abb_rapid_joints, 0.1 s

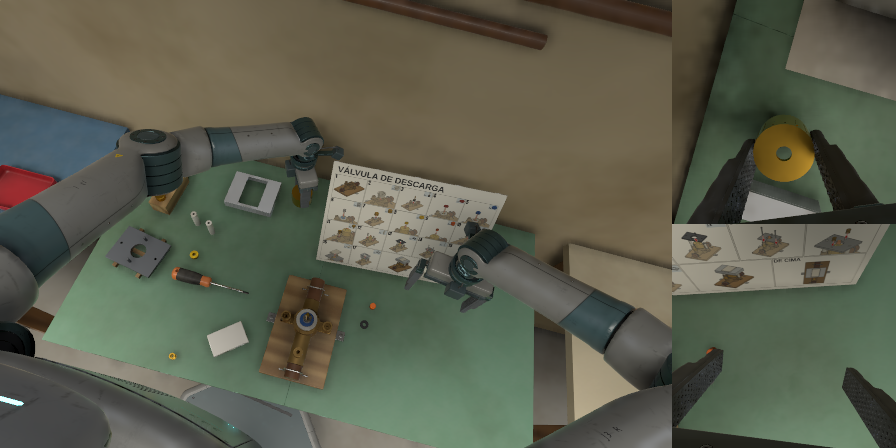R joints 86 53 -119 107 77 -60 58, 534 -338 148, 0 0 -100, 0 -100 0, 128. L joints 62 9 -84 50 67 -73 -11, 711 82 48, 1 0 -100, -81 -59 -1, 57. Torso joints 925. Base. Camera 165 -131 1037, 45 8 -89, 36 -93 10
T_ROB_R: MoveAbsJ [86.0,52.9,-119.2,106.8,76.8,-59.9,58.2], vmax, fine, tool0;
T_ROB_R: g_MoveTo 128.0;
T_ROB_L: MoveAbsJ [61.5,9.1,-83.8,49.6,66.6,-72.8,-11.4], vmax, fine, tool0;
T_ROB_L: g_MoveTo 57.0;
Set_torso [925.4];
Set_base [0.0,0.0,0.0];

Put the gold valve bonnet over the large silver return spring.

T_ROB_R: MoveAbsJ [86.0,52.9,-119.3,106.9,76.7,-59.9,58.2], vmax, fine, tool0;
T_ROB_L: MoveAbsJ [63.2,14.5,-83.4,67.0,65.8,-79.5,-0.8], vmax, fine, tool0;
T_ROB_L: g_MoveTo 47.0;
Set_base [0.1,0.1,0.0];
